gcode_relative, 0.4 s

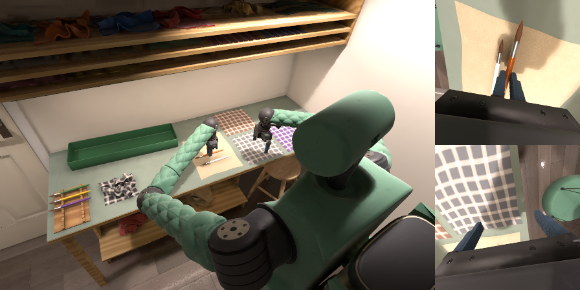R 647 -364 108, 0 1 -100, -100 9 0, 110. L 777 -94 57, -1 1 -100, 100 -9 -1, 11. Base. Camera -77 426 1045, 61 -41 -68, -52 -85 4

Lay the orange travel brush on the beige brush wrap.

T1 G91 G1 X-0.1 Y0.0 Z0.1
T2 G91 G1 X-3.8 Y-30.8 Z-26.1 A0.0 B0.0 C0.0 S7.6
